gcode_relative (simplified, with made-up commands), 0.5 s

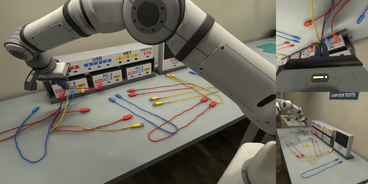R 741 256 125, 34 -36 -87, 72 69 0, 3. Camera 141 381 412, 65 -55 -53, -67 -74 -5

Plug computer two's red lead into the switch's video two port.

G91 G1 X-18.3 Y-1.9 Z24.1 A-1.3 B-1.4 C19.6 S0.0
